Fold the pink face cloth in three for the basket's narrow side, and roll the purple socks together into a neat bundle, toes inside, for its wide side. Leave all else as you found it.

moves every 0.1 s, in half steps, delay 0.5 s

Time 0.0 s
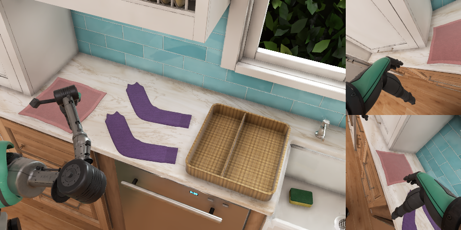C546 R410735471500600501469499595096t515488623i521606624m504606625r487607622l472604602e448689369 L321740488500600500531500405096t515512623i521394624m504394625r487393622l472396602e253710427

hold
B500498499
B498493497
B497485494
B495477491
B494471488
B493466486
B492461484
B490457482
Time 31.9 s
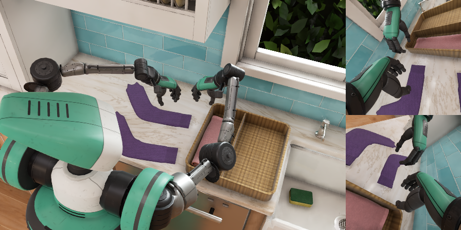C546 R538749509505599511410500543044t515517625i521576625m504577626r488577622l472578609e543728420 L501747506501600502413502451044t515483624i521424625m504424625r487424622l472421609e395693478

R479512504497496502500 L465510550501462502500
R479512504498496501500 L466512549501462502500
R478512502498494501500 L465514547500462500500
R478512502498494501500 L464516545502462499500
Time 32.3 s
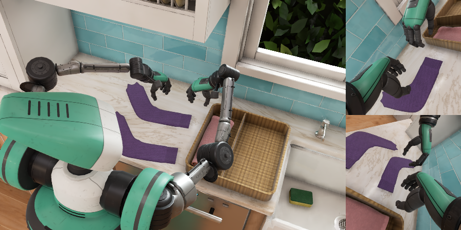C546 R533751509504599510408499540044t515517625i521576625m504577626r488577622l472578609e541730421 L492749518501600503430502428044t515483624i521424625m504424625r487424622l472421609e392693478

R480514503497496502500 L466514544502462499500
R482514501497496502500 L469514542500462500500e522502501
R482514501 L471516541501464502500
R483514503498496501500 L473514540501464502500
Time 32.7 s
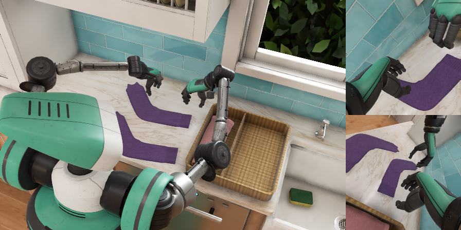C546 R528754510502600508407499537044t515517625i521576625m504577626r488577622l472578609e539731423 L484752529500600502453502412044t515483624i521424625m504424625r487424622l472421609e392692478

R483514503498496501500 L473516537500462500500
R485514502497496502500 L474518534500462500500
R485516502497496502500 L475518532502462499500
R487516501499494503500 L477520528503462501500
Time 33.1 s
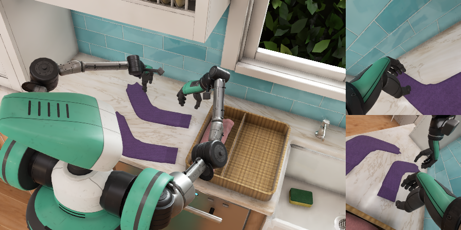C546 R524757510500600506406498533044t515517625i521576625m504577626r488577622l472578609e537732424 L477755539500600502481502402044t515483624i521424625m504424625r487424622l472421609e394693478

R488518500498494501500 L481520526501462502500
R489518502498496501500 L484520524500462500500
R489518502498496501500 L485520521500464500500
R491520501497496502500 L485524518500466500500
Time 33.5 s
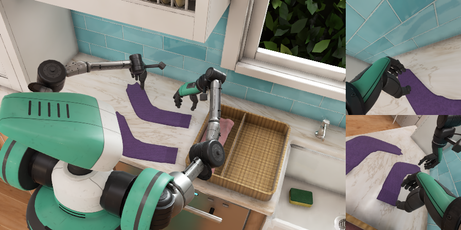C546 R520760511499600504405498531044t515517625i521576625m504577626r488577622l472578609e535733426 L471759547499600502509503400044t515483624i521424625m504424625r487424622l472421609e400696479

R495524499 L488528514502468499500
R496528500498498501500 L490532511503476501500
R497532499 L494534506501486502500
R497528499 L498528504500494500500
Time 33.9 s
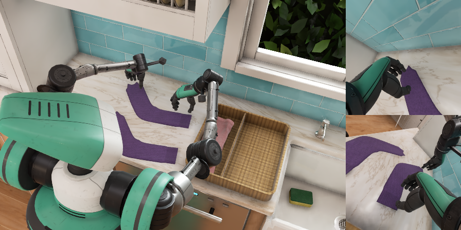C546 R517764511498600503404497527044t515517625i521576625m504577626r488577622l472578609e532733427 L467763553499600503537503407044t515483624i521424625m504424625r487424622l472421609e407701479

R500520500 L500520500500498500500
R500508500 L500510500
hold
R500500500
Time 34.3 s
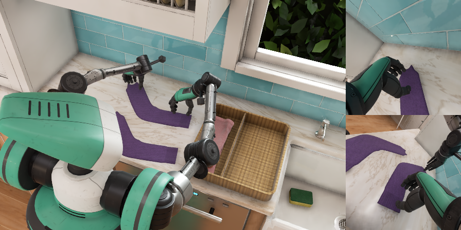C546 R516770511497600501403497525044t515517625i521576625m504577626r488577622l472578609e530735428 L464770557498600503557503418044t515483624i521424625m504424625r487424622l472421609e416708478

hold
hold
hold
R499498498
